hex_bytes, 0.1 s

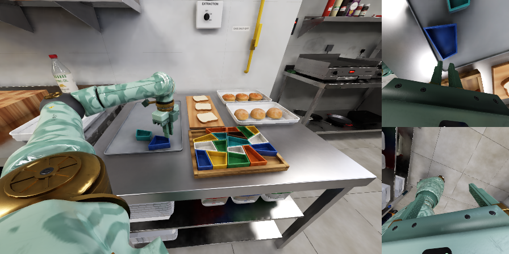R 397 213 -187, 0 100 0, 63 0 -77, 110. L -96 349 468, 1 100 -1, 50 0 87, 15. Base. Head 50 34. Camera 1300, 0 56 83, 100 0 0

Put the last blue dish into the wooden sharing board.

8008008008008008000008BA8518157FC8066E0DC9800800800800800
